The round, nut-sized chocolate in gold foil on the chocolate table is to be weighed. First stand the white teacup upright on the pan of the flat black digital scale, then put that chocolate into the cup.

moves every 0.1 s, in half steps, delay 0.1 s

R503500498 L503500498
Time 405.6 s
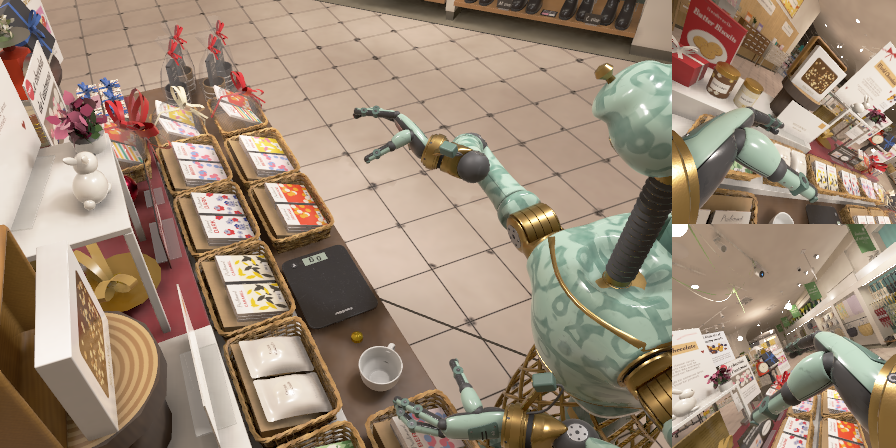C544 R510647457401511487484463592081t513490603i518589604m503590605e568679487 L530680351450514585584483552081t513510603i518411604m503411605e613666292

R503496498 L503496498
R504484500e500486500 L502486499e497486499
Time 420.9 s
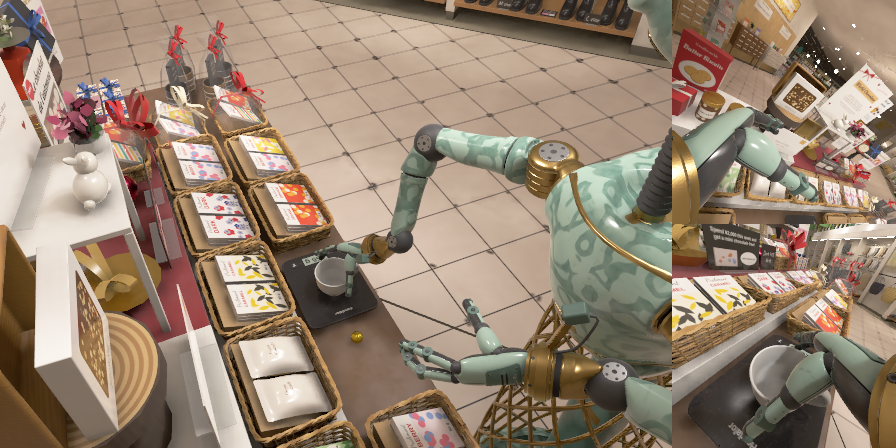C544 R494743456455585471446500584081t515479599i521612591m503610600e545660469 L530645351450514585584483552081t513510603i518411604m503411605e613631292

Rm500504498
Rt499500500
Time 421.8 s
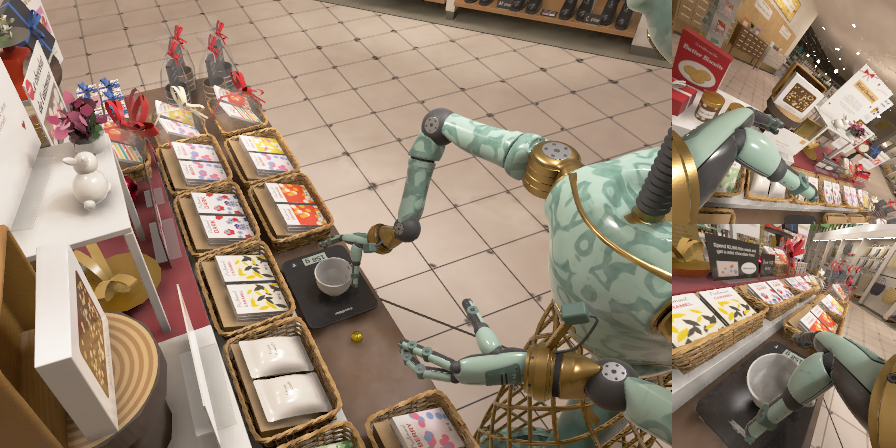C544 R498734455455584470444500583081t513478598i521612591m503615597e549655474 L529645351450514585584483552081t513510603i518411604m503411605e613631292

R548490439500482500500
R544502437500482500500e487512487
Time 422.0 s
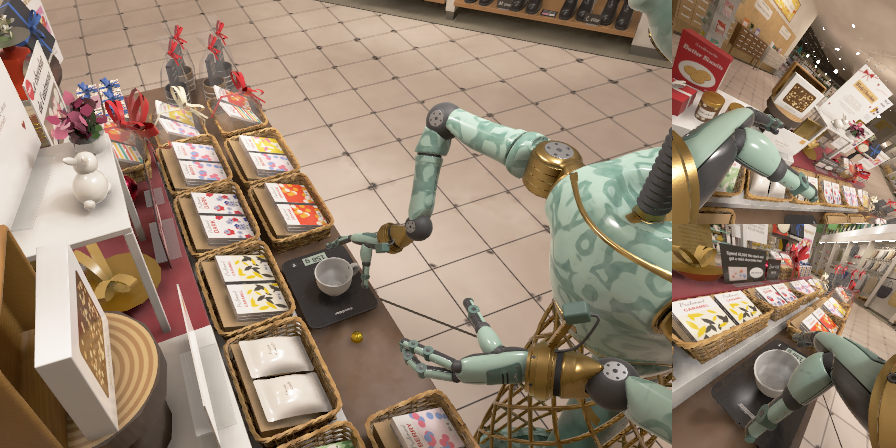C544 R503731449457584468440500580081t513478598i521612591m503615597e551653476 L530645352450514585584483552081t513510603i518411604m503411605e613631292

R541508443500484500500i500501499
R536512451500486500500
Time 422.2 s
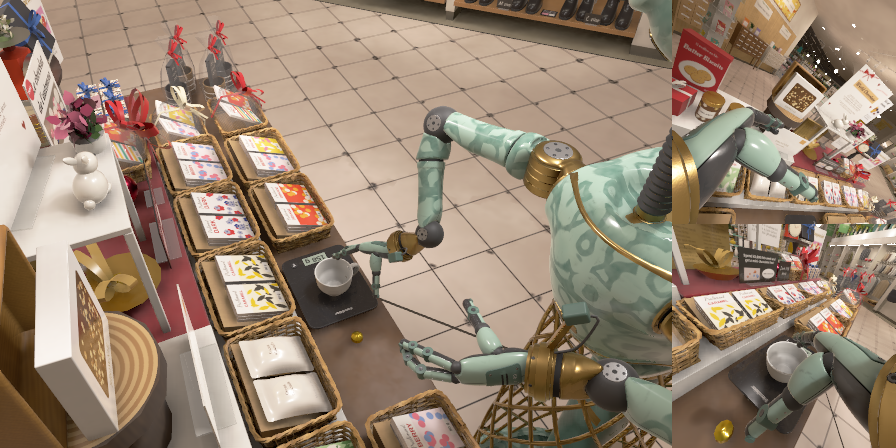C544 R508731443459584466435500576081t513478598i521612591m503615597e549654475 L529645351450514585584483552081t513510603i518411604m503411605e613631292

R529514459500488500500
R524516470500490500500
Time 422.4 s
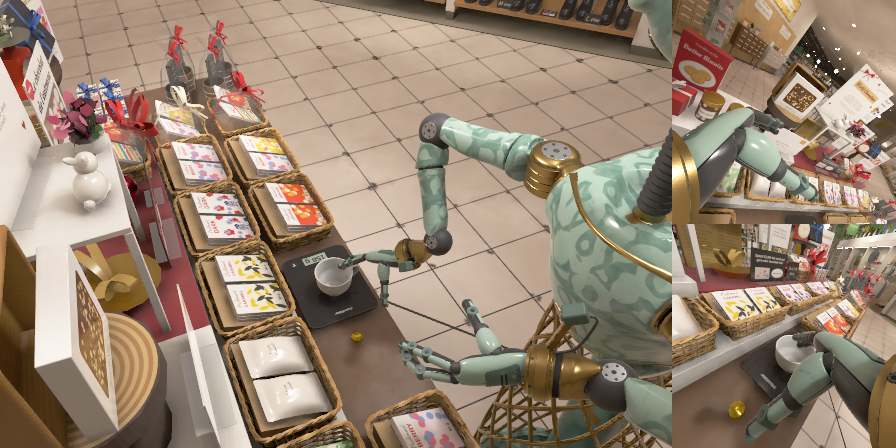C544 R511733437461585464431499573081t513478598i520611591m503615597e547656473 L529645351450514585584483552081t513510603i518411604m503411605e613631292

R519516477499492498500
R511510487499494498500
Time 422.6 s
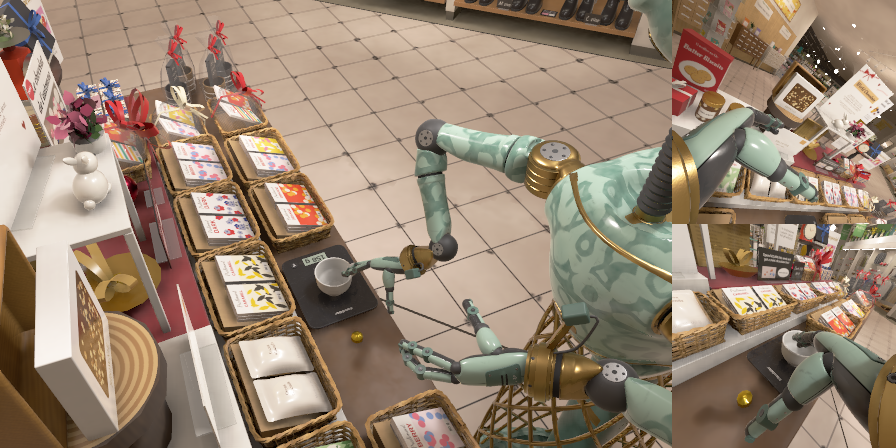C544 R513735434462585463429499570081t513478598i520611591m503615597e545658470 L530645351450514585584483552081t513510603i518411604m503411605e613631292

hold
hold
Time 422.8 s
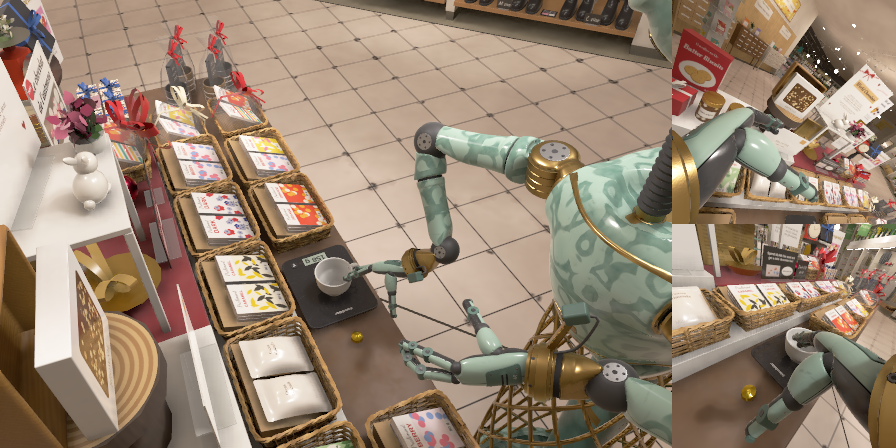C544 R514736433463585462428500569081t513478598i520611591m503615597e545659469 L530645351450514585584483552081t513510603i518411604m503411605e613631292

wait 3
Rt500501501i499498502m500493504
Rt500505502i496491506m500469508
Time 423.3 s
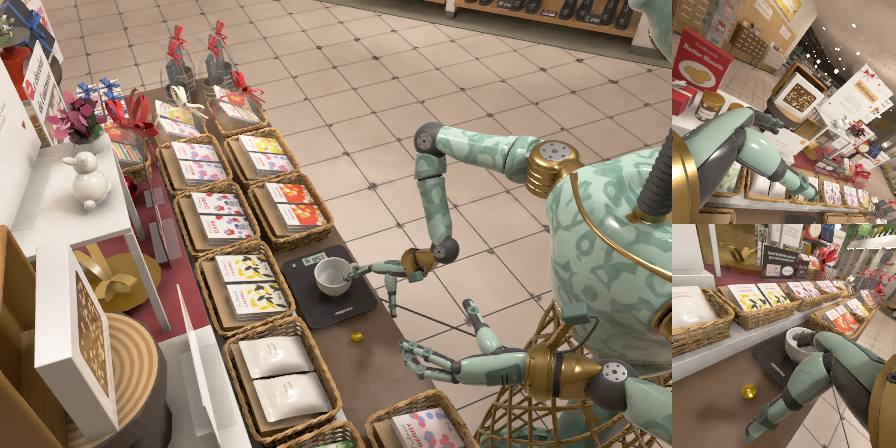C544 R514736433463585462428500569081t513478598i520612591m503615597e545659469 L530645351450514585584483552081t513510603i518411604m503411605e613631292

Rt500508503i494483510m501433491
Rt500508503i494481510m502432467
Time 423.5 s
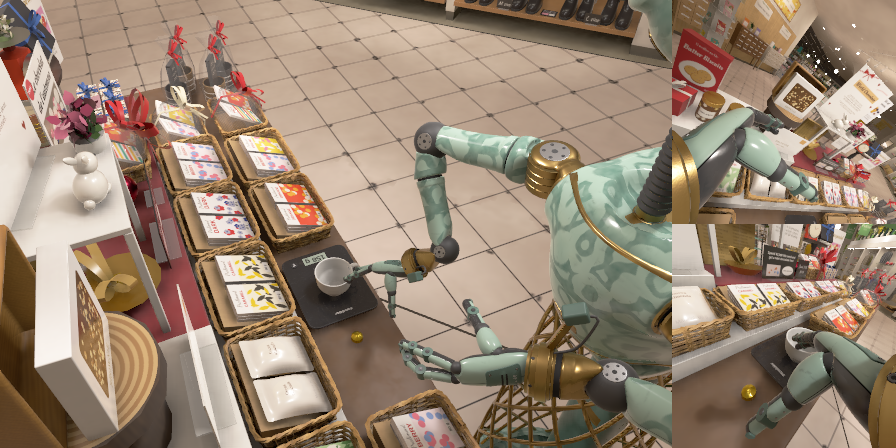C544 R514736433463585462428500569081t513481600i519609593m503604602e545659469 L530645351450514585584483552081t513510603i518411604m503411605e613631292

Ri496486507m502457459
Rt501504502
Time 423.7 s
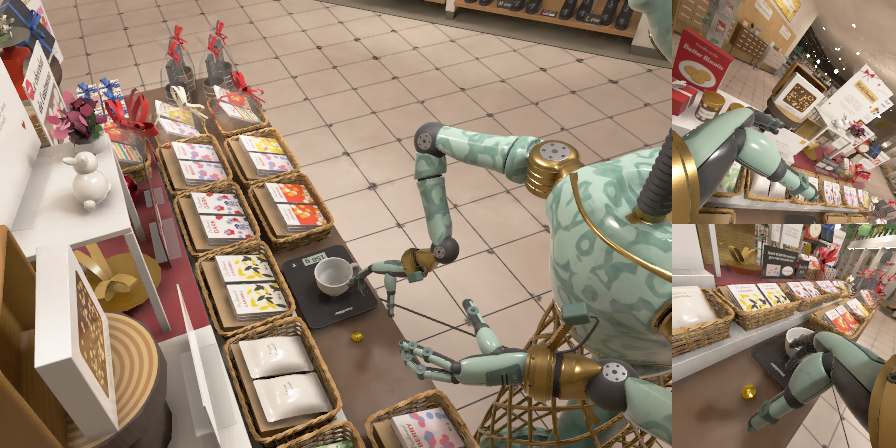C544 R514736433463585462428500569075t513486601i515596600m504551591e545659469 L530645351450514585584483552081t513510603i518411604m503411605e613631292

Rt499502501
Rm500499496
